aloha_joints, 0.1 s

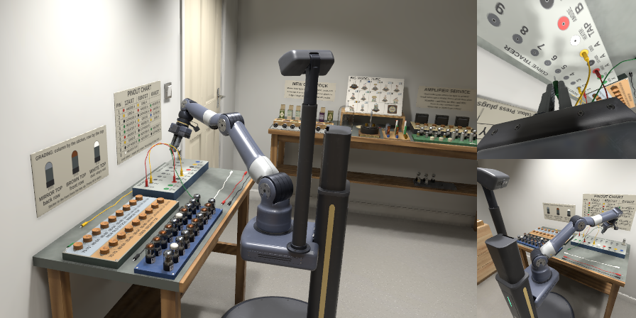R joints 38 61 20 27 100 -97, 620 -311 157, 24 37 -90, -89 45 -5, 10. Torso joints 378. Base. Camera -168 1675 767, 21 -93 -29, -97 -23 3
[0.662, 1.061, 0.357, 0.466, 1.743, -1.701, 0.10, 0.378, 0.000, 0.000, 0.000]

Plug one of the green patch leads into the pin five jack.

[0.662, 1.082, 0.467, 0.603, 1.649, -1.694, 0.00, 0.378, 0.000, 0.000, 0.000]
